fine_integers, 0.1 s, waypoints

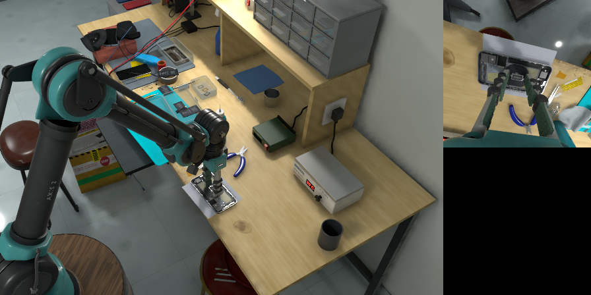R 513 440 24, 0 0 -100, -77 64 0, 35. Camera 764 -401 1107, -18 67 -72, 97 25 0
51322,43996,2360,13351,-28396,-50,3523

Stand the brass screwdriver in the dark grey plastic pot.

51305,44016,5360,13235,-28460,-57,1724
